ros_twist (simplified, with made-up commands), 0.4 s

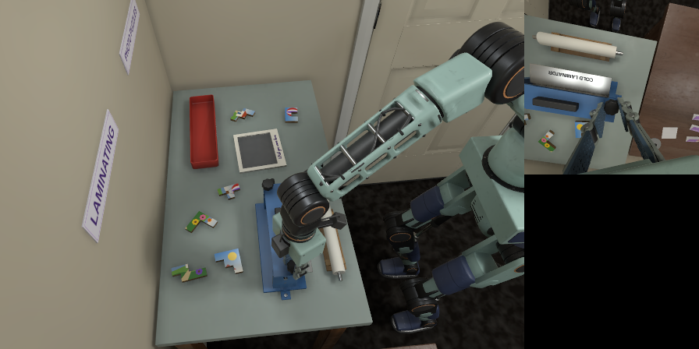R 587 194 135, 0 0 -100, -47 88 0, 28. Base. Camera 654 500 925, -1 -58 -82, -100 5 -2

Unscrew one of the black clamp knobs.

twist: {linear: {x: 0.000, y: 0.000, z: 0.000}, angular: {x: -0.01, y: -0.02, z: 1.96}}
gripper: {position: 0.016}
cmd_vel: {linear: {x: 0.000, y: 0.000}, angular: {z: 0.000}}
